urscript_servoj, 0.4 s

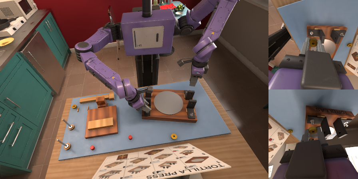R joints 97 27 78 76 100 82 -86, 562 -33 110, -11 46 -88, -97 -24 0, 29. L joints 159 30 19 118 -24 -66 128, 440 229 157, 1 0 -100, 96 -26 1, 27. Torso joints 765. Base. Camera 950 -42 709, -65 -8 -76, -1 100 -9
servoj([1.6932, 0.4736, 1.3686, 1.3187, 1.7425, 1.4260, -1.4993]) # right
rq_move(177) # right
servoj([2.7748, 0.5180, 0.3319, 2.0595, -0.4198, -1.1549, 2.2393]) # left
rq_move(182) # left
set_torso([0.765])
set_base([0.000, 0.000, 0.0000])

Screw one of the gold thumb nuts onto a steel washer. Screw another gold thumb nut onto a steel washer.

servoj([1.6834, 0.4696, 1.3639, 1.3131, 1.7442, 1.4339, -1.5358]) # right
rq_move(254) # right
servoj([2.6816, 0.4845, 0.3067, 2.1190, -0.5413, -0.9778, 2.2689]) # left
rq_move(254) # left
set_base([0.000, 0.000, 0.0001])
